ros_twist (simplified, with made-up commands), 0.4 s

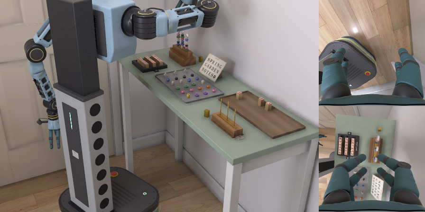R 546 -30 1085, 9 36 -93, 97 -25 0, 24, tips 19 -20 131, 19 20 131, -19 20 131, -19 -20 131. L -46 348 465, 0 -1 -100, 70 72 -1, 112, tips 19 66 131, 19 -66 131, -19 -66 131, -19 66 131. Base. Camera -977 -1303 1626, 64 61 -47, 69 -73 -1

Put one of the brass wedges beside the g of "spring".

right_twist: {linear: {x: 0.000, y: -0.009, z: 0.000}, angular: {x: 0.01, y: 0.00, z: 0.00}}
right_gripper: {position: 0.024}
right_thumb: {thumb_x: 0.000, thumb_y: 0.000, thumb_z: 0.000}
right_index: {index_x: 0.000, index_y: 0.000, index_z: 0.000}
right_middle: {middle_x: 0.000, middle_y: 0.000, middle_z: 0.000}
right_ring: {ring_x: 0.000, ring_y: 0.000, ring_z: 0.000}
left_twist: {linear: {x: 0.000, y: -0.003, z: 0.003}, angular: {x: 0.01, y: 0.00, z: 0.00}}
left_gripper: {position: 0.112}
left_thumb: {thumb_x: 0.000, thumb_y: 0.000, thumb_z: 0.000}
left_index: {index_x: 0.000, index_y: 0.000, index_z: 0.000}
left_middle: {middle_x: 0.000, middle_y: 0.000, middle_z: 0.000}
left_ring: {ring_x: 0.000, ring_y: 0.000, ring_z: 0.000}
cmd_vel: {linear: {x: 0.003, y: 0.031}, angular: {z: 0.000}}
